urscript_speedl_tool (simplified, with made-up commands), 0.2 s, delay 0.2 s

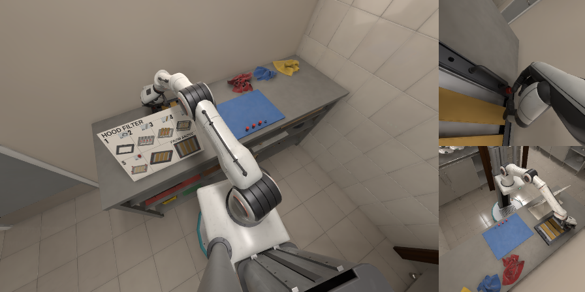R -438 744 753, -7 92 39, -99 -1 -15, 12, tips 24 43 155, 25 90 157, 9 62 105, -14 57 93, -30 56 84. Base. Camera 1640, 0 87 50, 100 0 0

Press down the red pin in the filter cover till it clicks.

speedl(in_tool([-0.038, -0.166, -0.097, -0.01, 0.02, 0.04]), a=5)
rq_move(228)
set_thumb([0.000, 0.000, 0.000])
set_index([0.009, -0.042, -0.027])
set_middle([0.000, 0.000, 0.000])
set_ring([0.000, 0.000, 0.000])
set_little([0.000, 0.000, 0.000])
set_base([0.000, 0.000, 0.00])
